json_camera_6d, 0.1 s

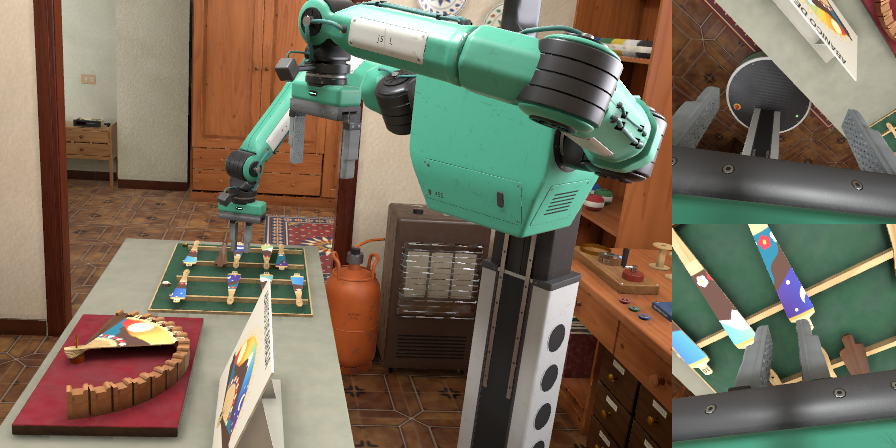R -242 58 1803, -8 96 27, -98 -13 17, 23. L -23 -94 1099, -7 96 27, -66 -25 70, 110. Base. Camera 672, 7 -96 -27
{"right": {"position": [-0.242, 0.058, 1.803], "rotation": [-0.200, 0.252, -0.947, -0.976, -0.131, 0.172], "gripper": 0.023}, "left": {"position": [-0.023, -0.094, 1.099], "rotation": [-0.744, 0.133, -0.655, -0.664, -0.250, 0.704], "gripper": 0.110}, "base": [0.000, 0.000, 0.000]}

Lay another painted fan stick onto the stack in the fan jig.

{"right": {"position": [-0.219, 0.044, 1.859], "rotation": [-0.081, 0.272, -0.959, -0.993, -0.100, 0.055], "gripper": 0.023}, "left": {"position": [-0.023, -0.094, 1.100], "rotation": [-0.744, 0.132, -0.655, -0.664, -0.251, 0.704], "gripper": 0.110}, "base": [0.000, 0.000, 0.000]}
